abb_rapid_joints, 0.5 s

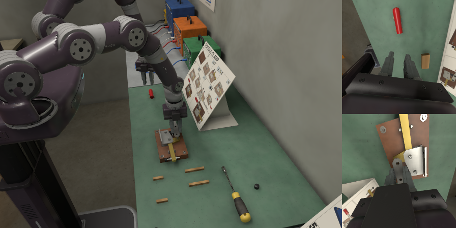R joints -29 77 5 71 -1 27 123, 475 42 73, 1 -1 -100, -100 5 -1, 21. L joints 30 43 39 82 2 16 -142, 392 378 131, 0 -1 -100, 94 -34 0, 28. Torso joints 926. Base. Camera 359 -769 758, 10 80 -59, 99 -16 -6
T_ROB_R: MoveAbsJ [-29.1,77.1,5.0,70.8,-0.9,26.8,122.8], vmax, fine, tool0;
T_ROB_R: g_MoveTo 21.5;
T_ROB_L: MoveAbsJ [29.8,42.7,38.6,82.4,1.8,16.4,-141.7], vmax, fine, tool0;
T_ROB_L: g_MoveTo 28.1;
Set_torso [926.5];
Set_base [0.0,0.0,0.0];

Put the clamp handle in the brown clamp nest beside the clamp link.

T_ROB_R: MoveAbsJ [-29.5,77.9,4.6,69.6,-0.6,27.2,122.7], vmax, fine, tool0;
T_ROB_R: g_MoveTo 0.0;
T_ROB_L: MoveAbsJ [30.3,43.1,38.3,81.8,0.5,16.7,-141.1], vmax, fine, tool0;
Set_base [0.1,0.1,0.0];
